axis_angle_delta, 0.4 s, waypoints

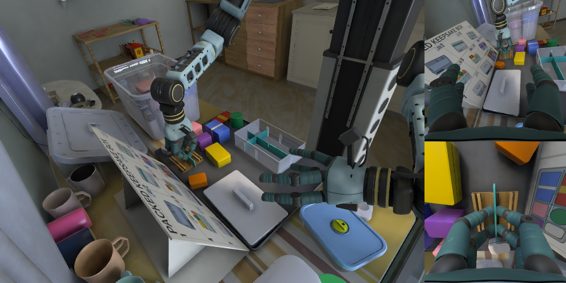R 487 -209 39, 1 0 -100, 100 5 1, 0, tips 19 -7 130, 19 7 130, -19 8 131, -19 -5 131. L 431 131 177, 31 -91 -28, -93 -24 -28, 112, tips 19 66 131, 19 -66 131, -19 -66 131, -19 66 131. Base. Camera 688 308 513, -40 -66 -63, -79 60 -12

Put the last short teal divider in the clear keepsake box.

right position: -0.3 0.3 3.3; rotation: 0.01 0.02 1.00 1.5; thumb: 0.0 1.0 -0.5; index: 0.0 -1.8 -0.9; middle: 0.0 -1.8 -0.9; ring: 0.0 1.9 -1.0
left position: 0.0 0.0 0.0; rotation: -0.52 -0.85 -0.05 0.1
